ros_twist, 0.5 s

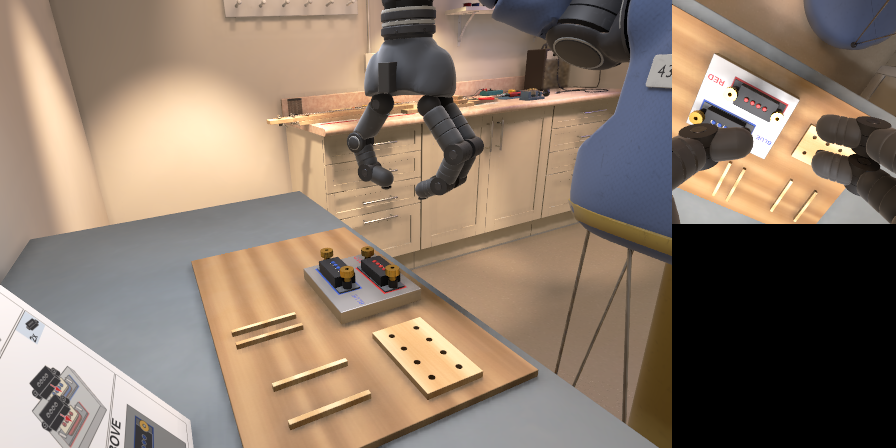R 497 -123 164, 1 -1 -100, -49 87 -1, 45, tips 0 -34 159, 15 33 160, -15 33 160. Camera 749 333 319, -30 -89 -36, -94 34 -6

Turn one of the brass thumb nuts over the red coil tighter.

finished: true
